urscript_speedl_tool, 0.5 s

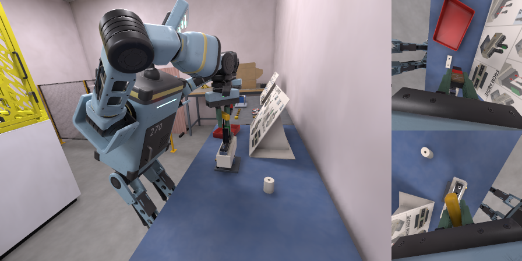R 82 218 624, 1 100 0, -97 1 -26, 17. L 160 210 905, 0 100 0, 95 0 -32, 24. Base. Camera 430, -4 35 94, 99 10 0

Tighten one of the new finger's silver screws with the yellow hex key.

speedl(in_tool([0.001, 0.000, -0.012, -0.01, -0.01, -0.12]), a=5) # right
rq_move(255) # right
speedl(in_tool([0.000, 0.000, 0.000, 0.00, 0.00, 0.00]), a=5) # left
rq_move(255) # left
set_base([0.000, 0.000, 0.000])
